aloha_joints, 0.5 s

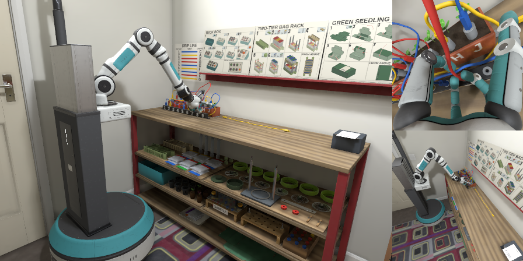R joints 19 36 111 128 31 31, 732 -120 841, 83 13 -55, -54 -8 -84, 14, tips 0 -19 132, 103 -33 138, 12 6 127, -12 6 127, -102 -33 138. Torso joints 563. Base. Camera -622 -1312 1173, 71 65 -27, 68 -74 2
[0.340, 0.622, 1.945, 2.241, 0.545, 0.547, 0.09, 0.000, -0.019, 0.132, 0.103, -0.033, 0.138, 0.012, 0.006, 0.127, -0.012, 0.006, 0.127, -0.102, -0.033, 0.138, 0.563, 0.000, 0.000, 0.000]

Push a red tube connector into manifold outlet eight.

[0.340, 0.600, 1.952, 2.221, 0.537, 0.571, 0.30, 0.000, -0.029, 0.133, 0.113, -0.037, 0.129, 0.019, 0.030, 0.134, -0.018, 0.024, 0.133, -0.112, -0.037, 0.129, 0.563, 0.000, 0.000, 0.000]
